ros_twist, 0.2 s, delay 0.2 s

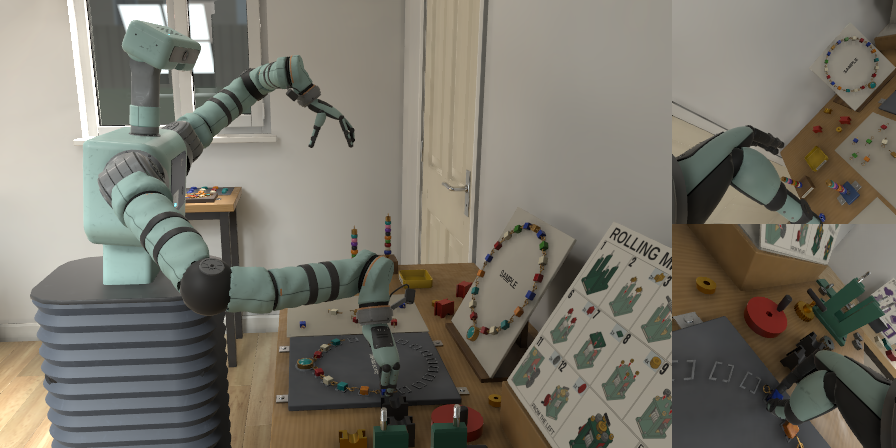R 511 -431 24, 0 19 -98, 8 -98 -19, 2, tips 13 29 104, 13 51 105, 6 37 54. L 458 134 392, 0 0 -100, -100 0 0, 81, tips 13 10 103, 18 -89 104, 3 -90 105. Base. Camera 352 -1386 567, 7 97 -24, 100 -8 -1

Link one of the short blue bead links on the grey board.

right_twist: {linear: {x: -0.003, y: 0.004, z: -0.006}, angular: {x: -0.44, y: -0.05, z: 0.00}}
right_gripper: {position: 0.000}
right_thumb: {thumb_x: 0.001, thumb_y: -0.010, thumb_z: 0.005}
right_index: {index_x: -0.004, index_y: 0.013, index_z: 0.002}
right_middle: {middle_x: 0.000, middle_y: -0.001, middle_z: 0.006}
left_twist: {linear: {x: -0.002, y: 0.000, z: 0.001}, angular: {x: 0.00, y: 0.00, z: 0.00}}
left_gripper: {position: 0.081}
left_thumb: {thumb_x: 0.000, thumb_y: 0.000, thumb_z: 0.000}
left_index: {index_x: 0.000, index_y: 0.000, index_z: 0.000}
left_middle: {middle_x: 0.000, middle_y: 0.000, middle_z: 0.000}
cmd_vel: {linear: {x: 0.000, y: 0.000}, angular: {z: 0.00}}
